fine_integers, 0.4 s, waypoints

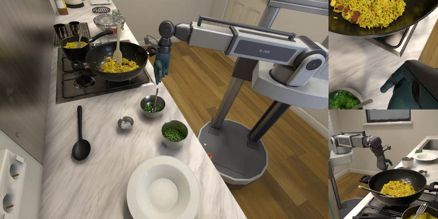R 354 -584 92, 70 35 -63, -48 -42 -77, 17, tips 15 23 122, 15 72 123, 7 36 87, -8 31 78, -18 32 70. Camera 943 -339 584, -64 -22 -74, -39 92 6
35406,-58356,9232,-20779,10655,-6599,1667,1516,2268,12238,1547,7239,12318,653,3633,8661,-836,3149,7788,-1809,3232,7035

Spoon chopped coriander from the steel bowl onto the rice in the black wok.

35137,-58272,8469,-18480,13327,-7109,1025,1517,2628,12190,1540,6593,12306,654,3620,8731,-936,3149,7788,-1808,3232,7135
